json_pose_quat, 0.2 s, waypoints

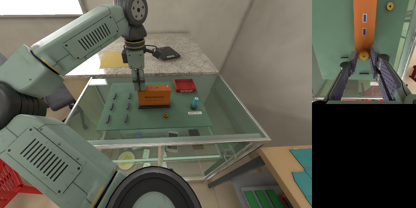R 632 46 140, -1 0 -100, -100 -2 1, 27. Base. Head -3 47. Camera 236 -4 433, 69 -3 -73, -5 -100 0
{"arm": {"position": [0.632, 0.046, 0.140], "rotation": [0.001, 0.714, -0.701, -0.003], "gripper": 0.027}, "base": [0.000, 0.000, 0.000], "head": [-0.045, 0.813]}

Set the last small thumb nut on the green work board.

{"arm": {"rotation": [0.000, 0.534, -0.846, -0.004], "gripper": 0.015}, "head": [-0.046, 0.811]}
